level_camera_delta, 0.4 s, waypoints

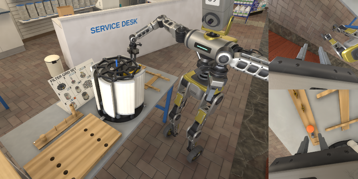R -14 726 1346, 0 100 -1, 73 -1 -68, 33. L 359 495 559, 0 100 0, 29 0 96, 39. Base. Camera 887, 0 63 77, 100 0 0

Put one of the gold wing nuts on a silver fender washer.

R551618599500504500500 B500500500
